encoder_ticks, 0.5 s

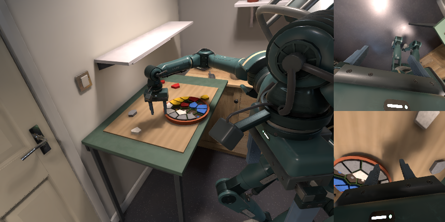R joints 83 63 -81 96 -92 94 -49, 470 -350 68, -1 0 -100, 99 -14 -1, 55. L joints 161 65 -116 113 133 -116 51, 284 306 347, 0 0 -100, 0 -100 0, 110. Torso joints 253. Base. Camera 423 489 626, 1 -83 -55, -99 6 -10
2992,2763,1129,3138,996,3112,1486,55,3882,2788,733,3329,3560,733,2628,110,253,0,0,2048

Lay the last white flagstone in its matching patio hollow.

3002,2542,1133,2887,960,3114,1868,55,3882,2787,733,3329,3560,732,2628,110,253,0,0,2048
